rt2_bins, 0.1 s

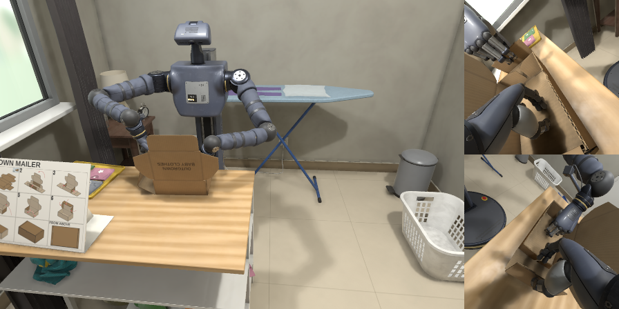R 510 -139 111, 2 -28 -96, -5 96 -28, 38, tips 15 19 124, 24 72 125, 7 73 126, -10 41 63, -21 39 58. L 503 42 17, 1 0 -100, -5 100 0, 22, tips 15 -29 124, 23 -64 125, 6 -67 125, -10 -41 65, -21 -39 59. Base. Camera 1597 385 745, -87 -13 -47, -12 99 -3

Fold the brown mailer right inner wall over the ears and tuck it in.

0 128 127 135 132 129 128 156 128 128 128 128 128 128 128 128 128 128 128 129 128 128 129 128 128 128 128 128 128 187 128 128 128 128 128 128 128 128 128 128 128 128 128 128 128 128 128 128
